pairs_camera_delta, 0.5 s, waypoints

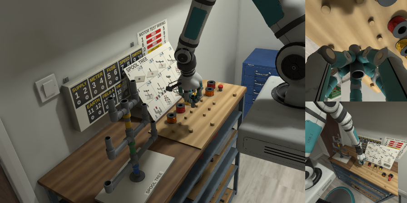R 179 -12 1224, 22 71 67, 45 -68 58, 15, tips 0 -15 146, 14 -4 147, 9 12 146, -10 13 146, -14 -5 147. Base. Camera 767, -10 -86 -50

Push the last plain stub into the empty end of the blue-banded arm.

position x=-42 y=+46 z=-107 rotation rx=+0.1 ry=+0.0 rz=+0.1 grip=-15 thumb thumb_x=+0 thumb_y=+10 thumb_z=-5 index index_x=-16 index_y=+5 index_z=-9 middle middle_x=-9 middle_y=-11 middle_z=-8 ring ring_x=+11 ring_y=-11 ring_z=-9 little little_x=+15 little_y=+5 little_z=-9 | base forward=+0 left=+0 turn_left=+0.0
